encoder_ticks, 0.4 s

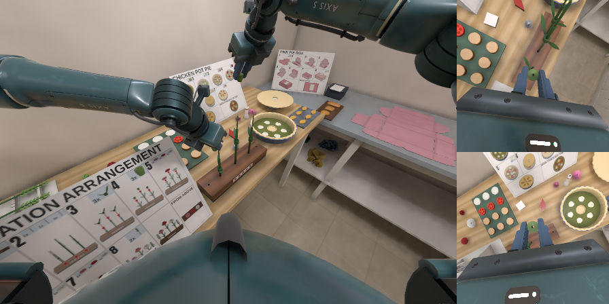R joints 113 17 -100 67 -79 68 20, 629 -36 354, 43 25 -87, 50 -87 0, 20. L joints 108 34 -105 122 -107 63 65, 441 42 223, 44 -25 -87, -50 -87 0, 21. Torso joints 454. Base. Head 0 46. Camera 110 0 533, 70 0 -72, 0 -100 0
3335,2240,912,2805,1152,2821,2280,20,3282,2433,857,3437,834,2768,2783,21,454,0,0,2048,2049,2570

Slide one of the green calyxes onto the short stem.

3335,2240,912,2805,1152,2821,2280,12,3270,2403,839,3394,823,2745,2778,11,454,0,0,2048,2049,2570
